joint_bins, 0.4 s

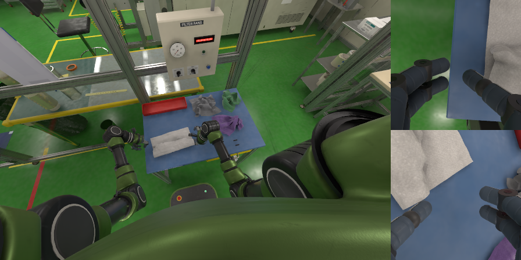R joints -8 -7 103 21 -95 20, 489 -112 896, 59 17 -79, 79 -34 52, 52, tips 0 -35 146, 12 34 147, -12 34 147. L joints 15 6 88 40 -103 81, 490 260 885, 0 0 -100, 0 -100 0, 14, tips 0 16 146, 12 -15 147, -12 -15 147. Torso joints 747. Base. Camera 96 -14 1734, 45 -11 -88, -23 -97 0

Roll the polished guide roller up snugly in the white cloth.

95 146 114 120 113 150 105 128 128 128 128 128 128 128 128 128 128 128 128 128 128 128 29 128 128 128 128 128 128 128 128 128 128 128 128 128
